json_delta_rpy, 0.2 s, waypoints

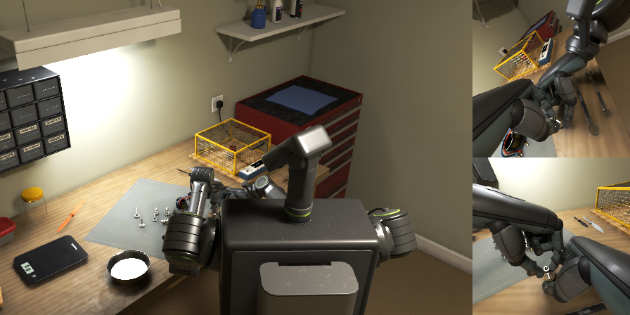R 758 173 880, -35 60 -72, 87 50 0, 9, tips 18 37 148, 19 76 149, 8 53 75, -12 51 67, -26 50 61. L 755 177 909, 0 1 -100, -95 32 0, 3, tips 18 -42 148, 19 -71 148, 8 -53 77, -12 -50 69, -26 -49 63. Camera -845 220 2075, 86 -7 -50, -6 -100 4

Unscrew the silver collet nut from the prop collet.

{"right": {"position": {"x": -0.6, "y": 0.3, "z": -1.7}, "rotation": {"roll": -0.1, "pitch": 0.0, "yaw": 0.0}, "grip": 0.00, "thumb": {"thumb_x": 1.1, "thumb_y": 12.3, "thumb_z": -2.9}, "index": {"index_x": 1.2, "index_y": -12.7, "index_z": -3.8}, "middle": {"middle_x": -0.1, "middle_y": 0.1, "middle_z": 0.7}, "ring": {"ring_x": 0.1, "ring_y": -0.4, "ring_z": 0.0}, "little": {"little_x": 0.8, "little_y": -0.9, "little_z": 0.6}}, "left": {"position": {"x": 0.7, "y": 1.4, "z": -0.4}, "rotation": {"roll": -0.4, "pitch": -0.4, "yaw": -25.5}, "grip": 0.11, "thumb": {"thumb_x": 0.0, "thumb_y": 8.0, "thumb_z": -1.0}, "index": {"index_x": -1.0, "index_y": -7.0, "index_z": 0.0}, "middle": {"middle_x": 0.0, "middle_y": 1.0, "middle_z": 6.0}, "ring": {"ring_x": 0.0, "ring_y": 2.0, "ring_z": 5.0}, "little": {"little_x": 0.0, "little_y": 0.0, "little_z": 3.0}}}
